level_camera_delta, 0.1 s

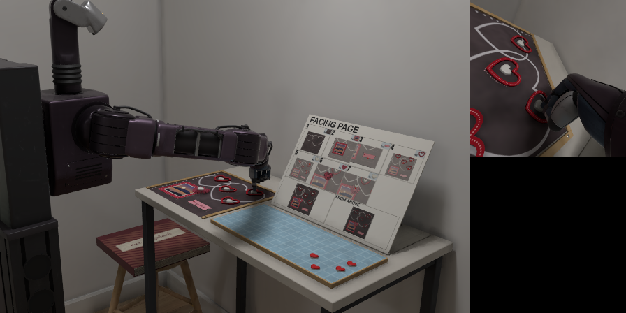R 74 548 1547, 1 100 2, 16 -2 99, 0, tips 18 37 68, 15 40 105, 5 36 63, -9 34 55, -19 33 50. Base. Camera 564, 0 27 96, 100 -1 0

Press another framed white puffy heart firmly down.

R498502499500500500500t501501501i499500500m500500500r500500500l500500500 B500500500
